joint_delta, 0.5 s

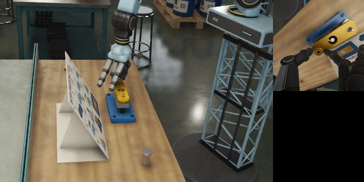R joints 31 53 28 107 -47 32 0, 681 -104 133, 0 0 -100, 88 48 0, 35, tips 0 -30 176, 30 124 157, 0 28 178, -30 125 157. Torso joints 701. Camera 1528 1166 928, -52 -70 -49, -83 56 9

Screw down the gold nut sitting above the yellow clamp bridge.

R494496492501511496527488t500507501i500500500m500496499r500500500
